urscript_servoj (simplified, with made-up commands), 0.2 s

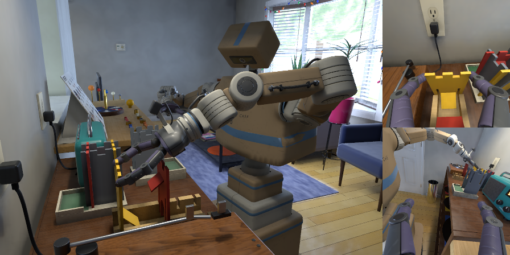R joints 5 68 18 140 -43 29 160, 315 -176 125, 22 95 -23, 97 -19 17, 126, tips 0 -74 146, 0 74 147. L joints 130 43 -128 82 -24 -5 -147, 694 327 154, 86 -18 -47, -20 -98 0, 83, tips 0 53 146, 0 -46 147. Torso joints 298. Base. Camera 826 830 372, -49 -83 -25, -86 51 0
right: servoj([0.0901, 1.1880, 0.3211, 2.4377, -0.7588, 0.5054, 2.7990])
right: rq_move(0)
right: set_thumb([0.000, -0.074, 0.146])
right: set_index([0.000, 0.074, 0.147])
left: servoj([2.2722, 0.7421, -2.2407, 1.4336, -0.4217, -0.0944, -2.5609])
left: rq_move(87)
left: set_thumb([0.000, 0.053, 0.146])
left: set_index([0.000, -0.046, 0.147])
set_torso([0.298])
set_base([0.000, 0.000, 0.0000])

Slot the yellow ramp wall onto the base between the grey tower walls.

left: servoj([2.2777, 0.7395, -2.2385, 1.4318, -0.4293, -0.0896, -2.5583])
left: rq_move(117)
left: set_thumb([0.000, 0.032, 0.145])
left: set_index([0.000, -0.014, 0.142])
set_base([0.000, 0.000, 0.0001])
